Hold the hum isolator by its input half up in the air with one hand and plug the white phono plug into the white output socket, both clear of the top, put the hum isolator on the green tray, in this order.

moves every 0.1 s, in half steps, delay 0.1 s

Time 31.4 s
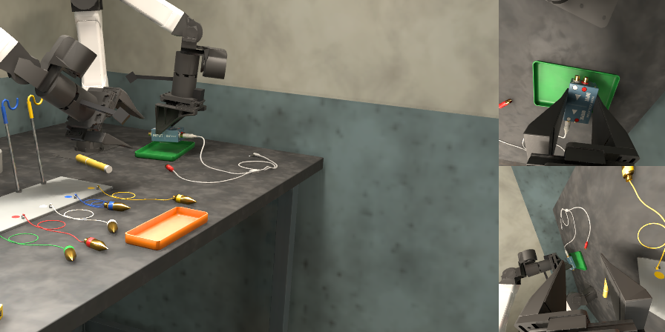C514 R452569594555554564468584457062 L453587679491600502516500599044

L498548482494496501500
L493540487496498504500
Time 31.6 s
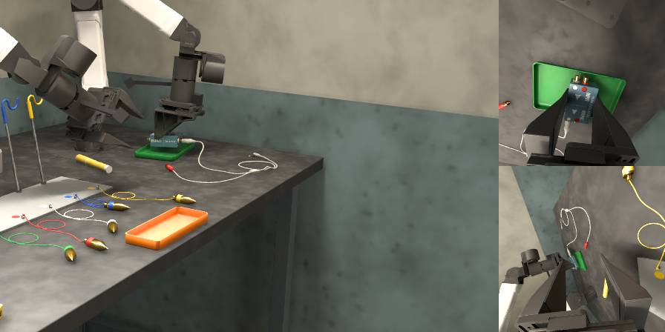C514 R452569594555554564468584457062 L453590678492600501515501599044

L489530489497498506500
L487522491
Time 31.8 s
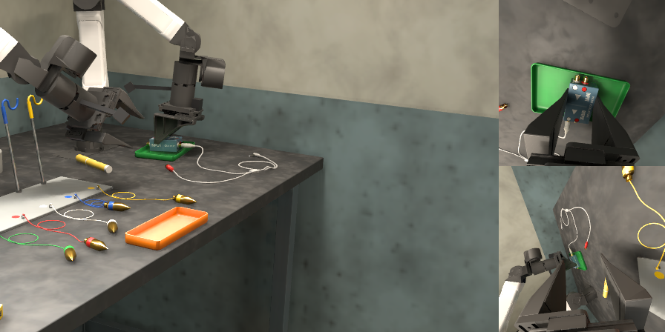C514 R452569594555554564468584457062 L453592677491600500514501599044

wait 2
L487520491497498506519
hold
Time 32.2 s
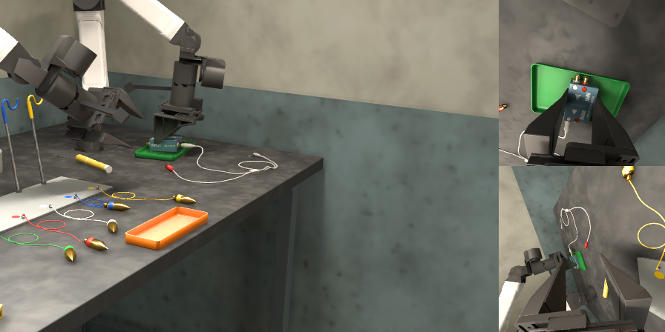C514 R452569594555554564468584457062 L453592677491600500514501599044

hold
hold
